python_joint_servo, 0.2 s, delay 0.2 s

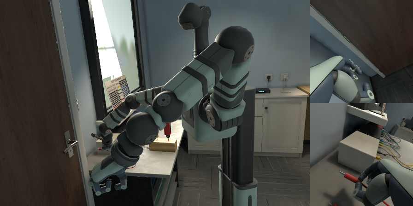R joints 83 34 39 49 58 13 70, 534 -547 84, 45 -22 -87, -51 -86 -5, 0, tips 14 30 90, 16 45 91, 6 37 56, -8 35 50. L joints 170 34 -23 107 -7 -27 -38, 478 382 396, -3 -17 -99, -99 16 0, 13, tips 14 -21 91, 14 -58 92, 6 -37 62, -8 -34 56. Torso joints 816. Base. Camera 448 892 739, -19 -95 -25, -97 22 -8
right.servo_j([1.446, 0.597, 0.686, 0.847, 1.017, 0.223, 1.216])
right.gripper.move(0.000)
right.move_thumb(0.014, 0.030, 0.090)
right.move_index(0.016, 0.045, 0.091)
right.move_middle(0.006, 0.037, 0.056)
right.move_ring(-0.008, 0.035, 0.050)
left.servo_j([2.968, 0.585, -0.397, 1.871, -0.118, -0.464, -0.670])
left.gripper.move(0.013)
left.move_thumb(0.014, -0.021, 0.091)
left.move_index(0.014, -0.058, 0.092)
left.move_middle(0.006, -0.037, 0.062)
left.move_ring(-0.008, -0.034, 0.056)
torso.move(0.816)
base.move(0.000, 0.000, 0.000)

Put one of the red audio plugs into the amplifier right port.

right.servo_j([1.424, 0.584, 0.684, 0.818, 1.004, 0.211, 1.213])
right.move_thumb(0.014, 0.034, 0.089)
right.move_index(0.016, 0.043, 0.090)
right.move_ring(-0.008, 0.035, 0.051)
left.servo_j([2.957, 0.591, -0.396, 1.875, -0.120, -0.450, -0.676])
left.gripper.move(0.014)
left.move_middle(0.006, -0.036, 0.062)
left.move_ring(-0.009, -0.034, 0.056)
torso.move(0.832)
